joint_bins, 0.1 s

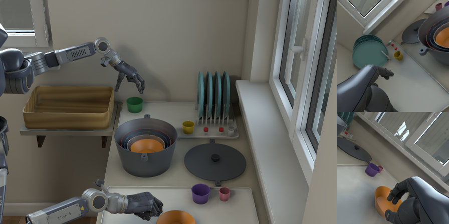R joints 73 52 -99 99 26 -29 28, 564 -211 91, 41 12 -90, 86 26 43, 18, tips 14 30 124, 24 63 125, 7 63 125, -10 40 66, -21 39 60. L joints 82 77 -74 75 86 -67 -21, 503 500 191, -1 0 -100, -99 17 1, 96, tips 15 10 124, 24 -104 125, 6 -104 125, -10 -40 66, -22 -39 59. Torso joints 585. Base. Camera 503 -1396 1206, 8 85 -51, 100 -9 1

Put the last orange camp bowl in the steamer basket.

131 130 127 125 131 133 127 48 128 128 128 128 128 128 128 128 128 128 128 128 128 128 128 128 128 128 128 128 128 128 255 128 128 128 128 128 128 128 128 128 128 128 128 128 128 128 128 128 128 128
